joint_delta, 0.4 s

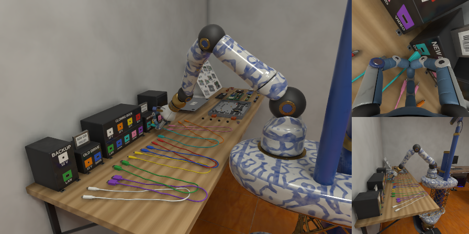R joints -4 46 -26 107 120 28 -58, 656 -118 40, 68 0 -73, 34 -89 31, 4, tips 0 -11 133, 8 4 131, -8 6 133. Torso joints 496. Base. Camera 42 841 494, 43 -83 -34, -89 -45 -4

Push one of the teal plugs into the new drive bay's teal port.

R510512510477490491526498t500502499i500500500m501498499 B500500500
